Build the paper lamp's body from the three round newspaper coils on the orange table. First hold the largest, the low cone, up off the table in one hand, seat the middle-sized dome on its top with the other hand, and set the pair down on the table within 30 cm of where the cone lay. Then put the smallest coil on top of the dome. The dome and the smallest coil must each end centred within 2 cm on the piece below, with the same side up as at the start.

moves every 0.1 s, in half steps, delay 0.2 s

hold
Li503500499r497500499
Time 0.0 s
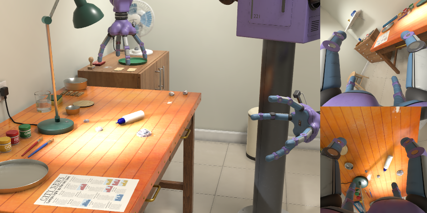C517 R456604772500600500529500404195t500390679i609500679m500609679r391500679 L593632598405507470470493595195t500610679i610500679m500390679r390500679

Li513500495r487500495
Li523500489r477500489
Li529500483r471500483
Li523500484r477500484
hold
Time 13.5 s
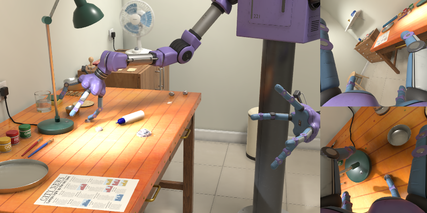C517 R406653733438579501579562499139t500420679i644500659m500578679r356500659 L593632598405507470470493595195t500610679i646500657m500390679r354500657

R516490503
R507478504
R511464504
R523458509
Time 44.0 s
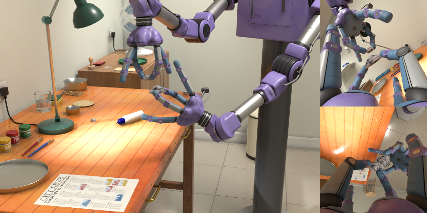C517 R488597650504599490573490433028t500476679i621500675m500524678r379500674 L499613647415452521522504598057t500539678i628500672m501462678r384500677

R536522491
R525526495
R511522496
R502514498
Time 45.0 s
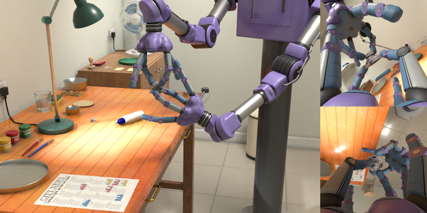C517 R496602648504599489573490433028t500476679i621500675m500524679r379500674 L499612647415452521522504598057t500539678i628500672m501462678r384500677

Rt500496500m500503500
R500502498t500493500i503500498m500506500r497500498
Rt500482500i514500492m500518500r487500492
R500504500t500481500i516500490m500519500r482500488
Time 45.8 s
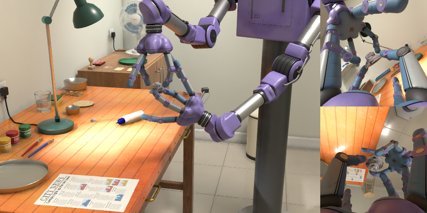C517 R496603648504599490573490433069t500455679i636500665m500544679r362500664 L499612647415452521522504598057t500539678i628500672m501462678r384500677

R500514498i502500498r497500498
R500514500502498498500
R502514500
R500514500500500498500i503500497
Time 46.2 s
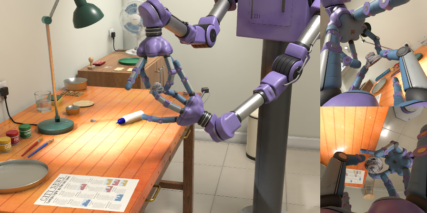C517 R497606648505599491573490432074t500453679i645500658m500547679r354500657 L499613647415452521522504598057t500539678i628500672m500462679r384500677

R502512498
R500506500500500498500
hold
R500500500
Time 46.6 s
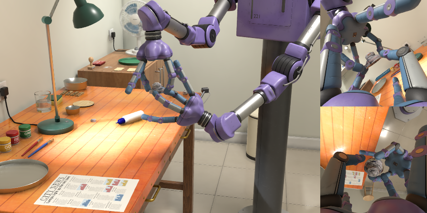C517 R497609648507599492573490433074t500453679i643500660m500547679r354500658 L499612647415452521522504598057t500539678i628500672m500462679r384500677

hold
Rt500506500i503500497m500494500
Rt500502500m500498500
Rt500505498i501500499m500493498r502500502
Rt500505500i503500497m500495500r500500499
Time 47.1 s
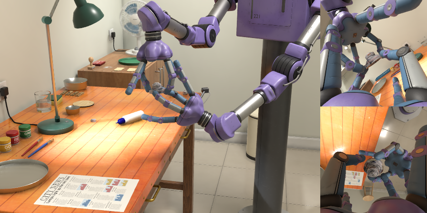C517 R497609648507599492573489433072t500454679i643500660m500546679r354500658 L499612647415452521522504598057t500539678i628500672m500462679r384500677

Rt500504500 Lm501508497
Rt500503501m500497501r499500499
Rt500501499m500498499
Rt500504498i501500499m500494497r499500499
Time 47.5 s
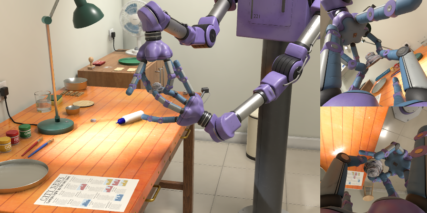C517 R497609648507599492573489433060t500460679i642500661m500540679r357500660 L499612647415452521522504598057t500539678i628500672m500462679r384500677

Rt500505497i496500503m500492496r504500503
Rt500505498i493500506r508500506
Ri493500506m500492498r508500506
Rt500505499i495500504r505500503
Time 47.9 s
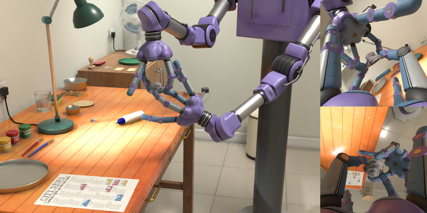C517 R497609648507599492573489433058t500461678i638500665m500539678r362500665 L499612647415452521522504598057t500539678i628500672m500462679r384500677

Ri495500503m500493498r501500501
Rr499500499 Lt500496499m500506498
Ri498500501r498500498 Lt500499499i501500500m500502499
Ri495500503 Lt500501500m500499500
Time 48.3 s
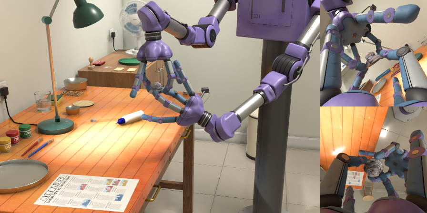C517 R497609648507599492573489433058t500461678i630500670m500539678r373500672 L499612647415452521522504598057t500539678i628500672m500462679r384500677

Ri493500504 Lt500503500m500497500
Lt500505500m500495500
Lt500508500i509500494m500492500r485500492
Ri497500502 Lt500505500i513500491m500494500r483500491
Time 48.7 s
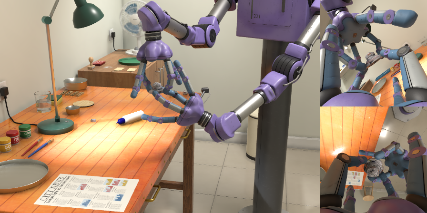C517 R497609648507599492573489433058t500461679i625500673m500539678r377500675 L499612647415452521522504598062t500541678i628500671m500460679r384500677

Lr483500490
Li507500494r484500489
Ri500500499r494500496 L509500498i505500496r487500490
L517500495i508500493r490500492
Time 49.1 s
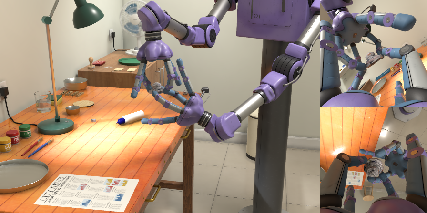C517 R497609648507599492573489433058t500461679i621500675m500539678r377500675 L499612647415452521522504598074t500547678i638500664m500453679r367500668

Ri500500499 L530502494t500500501r495500496
Ri496500502 L538502491i504500496r495500496
L551504490i502500498r497500497
L555502489i502500498
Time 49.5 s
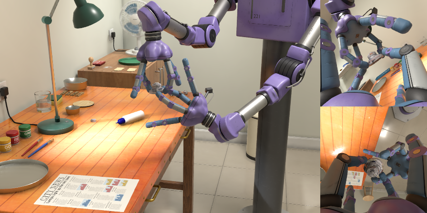C517 R497609648507599492573489433058t500461679i621500675m500539678r376500674 L504613646415452521522504598075t500547679i644500659m500453679r356500659

L536502493i504500496r499500499
Lr497500497
L500500500
Li504500496
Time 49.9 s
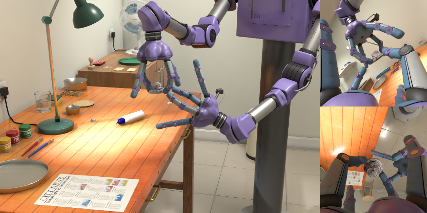C517 R497609648507599492573489433058t500461679i617500677m500539678r376500674 L512613644415452521522504598075t500547679i643500660m500453679r357500660

hold
hold
R494514509502500500500 L519500496
R490530518502500502500 L538500491
R484548529502500502500 L547500489
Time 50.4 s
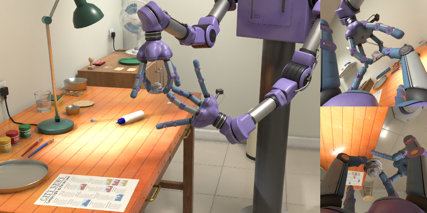C517 R497610648507599492573489433058t500461679i617500677m500539678r376500674 L513613644415452521522504598075t500547679i643500660m500453679r356500660

R478560536504500503500 L541498490
R477570542504500503500 L525500495
R477572544503500505500
R477572544503500505500
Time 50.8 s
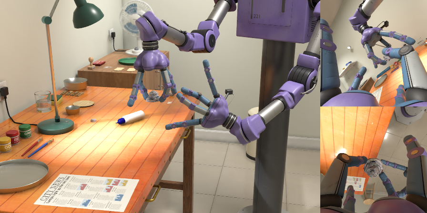C517 R493621655505600494574492433058t500461679i617500677m500539678r376500674 L522613642415452521522504598075t500547679i643500660m500453679r356500660

R477572544504500503500
R477572542504500503500
R475572544505502505500
R478574540
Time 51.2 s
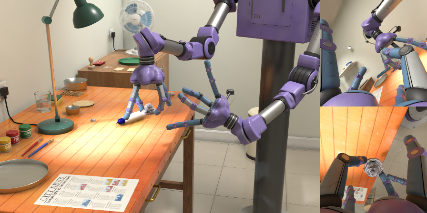C517 R488636664503600497574495433058t500461679i617500677m500539678r376500674 L522613642415452521522504598075t500547679i643500660m500453679r356500660

R482576537504500503500
R486576528
R493574515502500502500
R497562505
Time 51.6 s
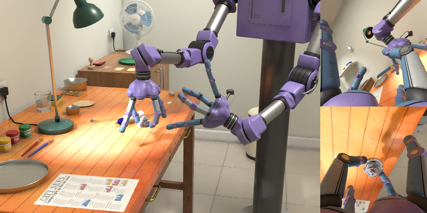C517 R484653673501600500574499432058t500461679i617500677m500539678r376500674 L522613642415452521522504598075t500547679i643500660m500453679r356500660

R500548502
R500532500
R500522500
hold
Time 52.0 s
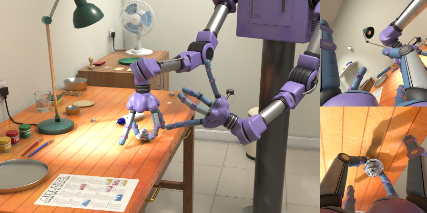C517 R483665674500600500574500432058t500461679i617500677m500539678r376500674 L522613642415452521522504598075t500547679i643500660m500453679r356500660

R500502500
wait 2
Rt500503499i499500500m499496499r497500498
Rt500501500i499500500m500499500r499500500
Rt500498500i501500500m500502500
Rt500495500i501500500m500504500
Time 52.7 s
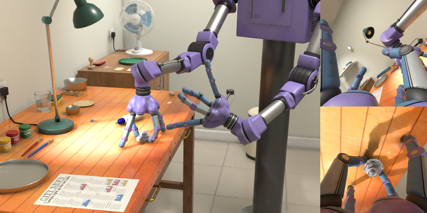C517 R483667674500600500573500432058t500461678i616500677m500539678r377500675 L522613642415452521522504598075t500547679i643500660m500453679r356500660

Rm500504500
Ri501500499
Rt500497500i505500497m500503500r497500498
Rm500503500
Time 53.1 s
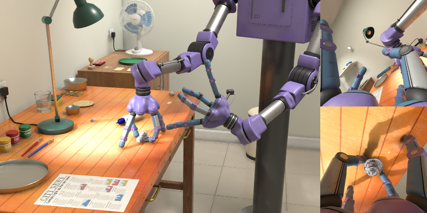C517 R483667674500600500574500432065t500457678i617500677m500542678r376500674 L522613642415452521522504598075t500547679i643500660m500453679r356500660

R500498500i504500498m500503501r498500499
R500490500t500498501m500503501r498500499
R500474500t500500501i505500497m500501501r496500497
R500458500i514500492r490500493
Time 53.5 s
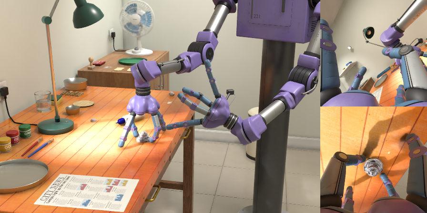C517 R483667674500600500574500432070t500455678i622500674m500545678r372500672 L522613642415452521522504598075t500547679i643500660m500453679r356500660

R500446500i518500488r488500491
R500438500i516500489r490500492
R500450500500500500500i511500491
R500476500r495500496
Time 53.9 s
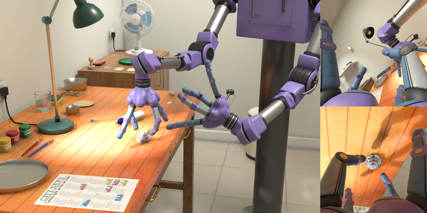C517 R483657674500600500574500432070t500455679i636500666m500545679r364500666 L522613642415452521522504598075t500547679i643500660m500453679r356500660

Ri504500497
Rr493500494
Ri501500499r495500496
R490498508497498504500t500512500m500488500r493500494
